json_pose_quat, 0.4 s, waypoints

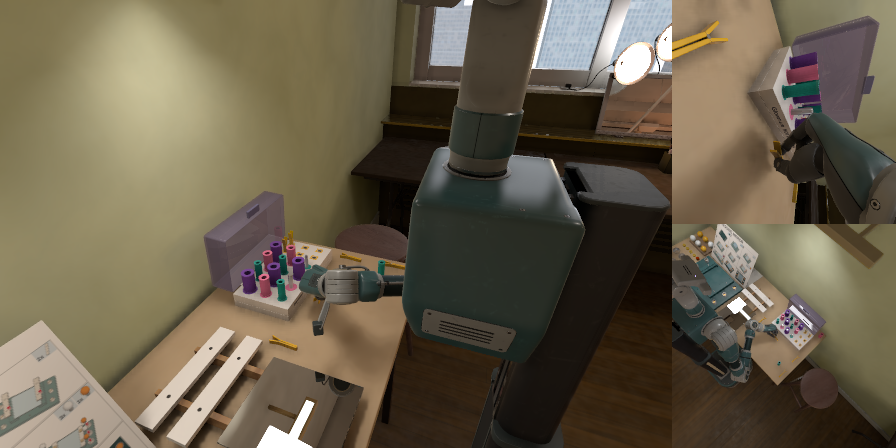R 373 -237 37, -1 -62 -79, 99 -13 10, 0, tips 15 37 124, 16 56 126, 6 44 67, -10 40 59, -21 40 54. Base. Camera 66 455 687, 31 -81 -49, -94 -35 -1
{"arm": {"position": [0.373, -0.237, 0.037], "rotation": [0.248, 0.721, 0.610, -0.214], "gripper": 0.000, "thumb": [0.015, 0.037, 0.124], "index": [0.016, 0.056, 0.126], "middle": [0.006, 0.044, 0.067], "ring": [-0.010, 0.040, 0.059], "little": [-0.021, 0.040, 0.054]}, "base": [0.000, 0.000, 0.000]}

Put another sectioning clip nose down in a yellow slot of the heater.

{"arm": {"position": [0.384, -0.273, 0.056], "rotation": [0.220, 0.809, 0.532, -0.118], "gripper": 0.001, "thumb": [0.016, 0.043, 0.123], "index": [0.017, 0.048, 0.124], "little": [-0.021, 0.041, 0.053]}}
